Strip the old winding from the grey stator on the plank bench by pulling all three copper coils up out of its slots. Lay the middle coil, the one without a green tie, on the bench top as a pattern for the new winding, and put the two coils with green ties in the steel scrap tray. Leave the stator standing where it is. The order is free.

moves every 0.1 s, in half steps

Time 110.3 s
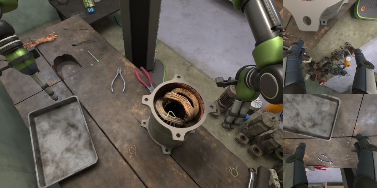C560 R418614326500600499429501571126t500425646i512574647m488574647e431549422 L572614307500600500517500599126t500575645i512426647m488426647e558529371

R500498503t500501500i500499500m500499500 L500498503
R511496501497496500500t500509500i500491500m500491500 L504504504497492503500
R527492497496490501500t500512500i500488500m500488500 L509512508494482505500
R553488493493482501500t500511500i500489500m500489500 L519520515492470509500
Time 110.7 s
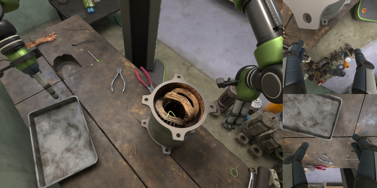C560 R421614326500600497427502569111t500435646i512563647m488563647e431549423 L573615308499600498512502599126t500575645i512426647m488426647e559529372

R574482490490476501500t500510499i500490499m500490499 L527526521489460512500
R597478486486470502500t500511500i500489500m500489500 L532528530488454513500
R611474484483464502500t500511500i500489500m500489500 L536528537485452513500
R624470480480460502500t500512500i500488500m500488500 L540526548485452513500
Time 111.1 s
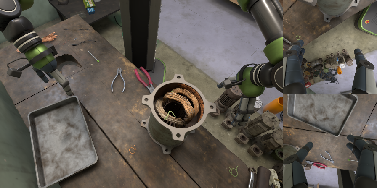C560 R436610323499599490417505555086t500448646i512551647m488551647e435550424 L578620312493599491487508599126t500575645i512426647m488426647e563534378

R633468481480456502500t500511500i500489500m500489500 L541524555485452513500
R637468479479454500500t500501500i500499500m500499500 L539520559486450515500
R641468478479452500500t500509500i500493500m500493500 L538518563486450515500
R641468478479452500500t500504500i500496500m500496500 L537512566486450515500
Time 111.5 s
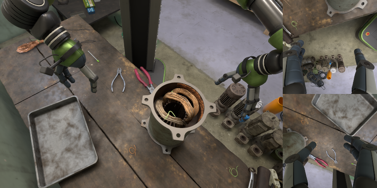C560 R458605319502598479406509532068t500457646i512543647m488543647e439550423 L585623321489597481460513591126t500575645i512426647m488426647e566542391

R643468477477452502500t500508499i500494499m500494499 L536508567486452515500
R643468480477454502500t500518497i500485498m500485498 L533504564486452515500
R643468480477454502500t500499500i500499500m500499500 L528500561486452515500
R643468480477452502500i500503501m500503501 L524498554488454513500
